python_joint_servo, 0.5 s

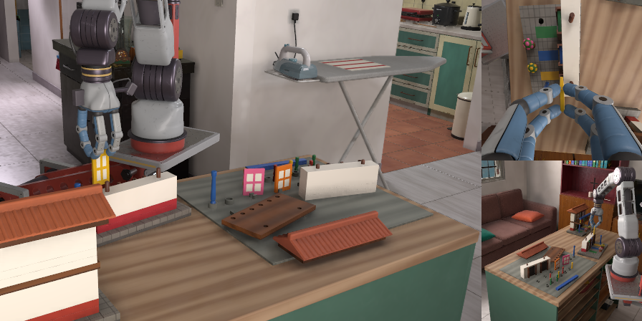R joints 71 19 106 1 55 -50, 453 -477 189, 1 0 -100, 93 -36 1, 2, tips 18 -8 146, 18 9 147, -18 10 146, -18 -8 146. Torso joints 398. Base. Camera 1217 -1428 603, -39 86 -34, 90 43 5
arm.servo_j([1.239, 0.331, 1.859, 0.009, 0.952, -0.875])
arm.gripper.move(0.002)
arm.move_thumb(0.018, -0.008, 0.146)
arm.move_index(0.018, 0.009, 0.147)
arm.move_middle(-0.018, 0.010, 0.146)
arm.move_ring(-0.018, -0.008, 0.146)
torso.move(0.398)
base.move(0.000, 0.000, 0.000)

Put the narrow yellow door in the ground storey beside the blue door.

arm.servo_j([1.237, 0.350, 1.871, 0.009, 0.920, -0.873])
arm.gripper.move(0.000)
arm.move_thumb(0.018, 0.001, 0.142)
arm.move_index(0.018, -0.005, 0.140)
arm.move_middle(-0.018, -0.003, 0.141)
arm.move_ring(-0.018, 0.004, 0.141)
